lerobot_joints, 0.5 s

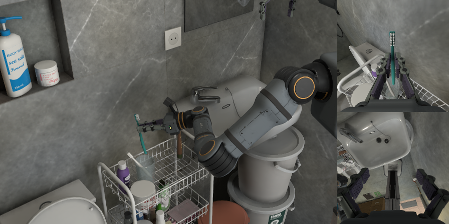R joints 111 -21 3 8 -113 23, 607 14 1316, 0 0 -100, 0 -100 0, 106. L joints -18 51 106 -27 -78 93, 441 607 1008, 37 89 -27, 92 -40 -5, 10. Torso joints 799. Camera -830 784 1874, 83 -18 -53, -23 -97 -3
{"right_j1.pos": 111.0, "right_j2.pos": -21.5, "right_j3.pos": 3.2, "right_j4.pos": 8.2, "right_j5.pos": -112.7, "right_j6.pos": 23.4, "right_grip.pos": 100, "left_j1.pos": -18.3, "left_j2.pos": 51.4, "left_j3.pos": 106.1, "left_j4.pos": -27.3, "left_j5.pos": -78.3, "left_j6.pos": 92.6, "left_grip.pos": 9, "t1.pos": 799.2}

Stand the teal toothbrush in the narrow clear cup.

{"right_j1.pos": 111.0, "right_j2.pos": -21.5, "right_j3.pos": 3.2, "right_j4.pos": 8.2, "right_j5.pos": -112.7, "right_j6.pos": 23.4, "right_grip.pos": 100, "left_j1.pos": -16.7, "left_j2.pos": 46.1, "left_j3.pos": 103.2, "left_j4.pos": -33.9, "left_j5.pos": -78.0, "left_j6.pos": 97.0, "left_grip.pos": 0, "t1.pos": 799.2}
